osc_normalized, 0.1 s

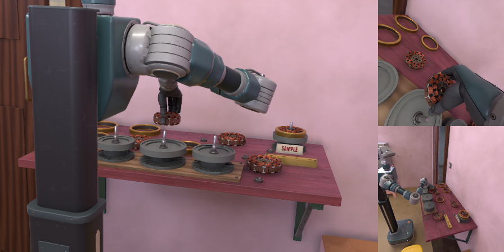R 549 -5 152, 0 0 -100, 98 18 0, 95, tips 14 -7 124, 21 106 124, 4 101 126, -12 98 122, -28 99 105. Base. Camera -814 -447 478, 94 24 -24, 26 -96 4

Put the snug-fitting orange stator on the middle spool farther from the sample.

[-0.060, 0.105, 0.002, 0.002, 0.001, 0.067, -0.66, 0.000, 0.000, 0.000, -0.006, 0.011, -0.004, 0.000, 0.000, 0.000, 0.000, 0.000, 0.000, 0.000, 0.000, 0.000, 0.000, 0.000, 0.000]
